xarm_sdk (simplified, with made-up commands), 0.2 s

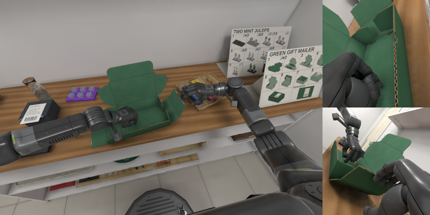R 506 -250 887, 13 63 -76, 15 75 65, 52, tips 15 13 125, 21 81 125, 4 81 125, -12 81 121, -28 84 109. L 473 39 816, 16 -10 -98, -50 85 -16, 0, tips 21 -44 80, 17 -49 125, 6 -44 75, -10 -40 66, -22 -39 60. Base. Head -12 48. Camera 85 -18 1385, 63 -14 -77, -21 -98 1
right.set_servo_cartesian([505.6, -249.9, 887.1, 139.7, 0.0, 168.8])
right.set_gripper_position(463)
right.move_thumb(15.1, 13.4, 124.5)
right.move_index(20.8, 80.5, 125.4)
right.move_middle(4.2, 80.8, 125.3)
right.move_ring(-12.3, 81.5, 121.4)
right.move_little(-27.5, 83.6, 109.3)
left.set_servo_cartesian([472.5, 38.8, 816.2, -170.5, 4.9, -148.5])
left.set_gripper_position(0)
left.move_thumb(20.8, -44.3, 80.5)
left.move_index(16.9, -49.5, 124.7)
left.move_middle(5.8, -43.7, 74.9)
left.move_ring(-9.7, -40.4, 65.9)
left.move_little(-22.1, -38.7, 59.6)
base.move(0.0, 0.0, 0.0)
head.move(-11.9, 48.0)

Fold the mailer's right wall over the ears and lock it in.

right.set_servo_cartesian([505.4, -219.3, 879.7, 136.2, 0.2, 174.8])
right.set_gripper_position(464)
right.move_thumb(15.7, 12.2, 124.5)
right.move_index(20.8, 80.3, 125.4)
right.move_middle(4.2, 80.6, 125.3)
right.move_ring(-13.0, 81.2, 121.4)
right.move_little(-27.9, 83.6, 108.8)
left.set_servo_cartesian([469.7, 43.6, 802.8, -171.9, 4.8, -148.6])
left.move_thumb(20.9, -43.7, 81.2)
left.move_index(16.9, -43.5, 122.7)
left.move_middle(5.8, -43.7, 74.8)
left.move_ring(-9.7, -40.4, 65.8)
left.move_little(-21.8, -38.4, 59.4)
base.move(0.1, 0.0, 0.0)
